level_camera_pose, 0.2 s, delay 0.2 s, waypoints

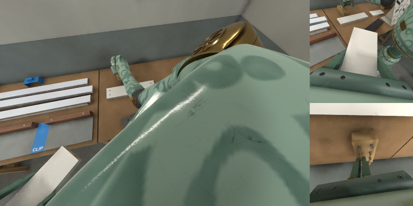R -253 587 565, -26 83 50, -89 0 -46, 6. L -360 410 -88, 40 64 65, 85 0 -53, 90. Base. Head -58 63. Camera 659, 0 89 45, 100 0 0
R437647391474583550411500454006 L410602228540564565585500447090 B500500500 E500500

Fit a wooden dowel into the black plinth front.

R437643391475584548411500454000 L410602228540564565585500447079 E500499
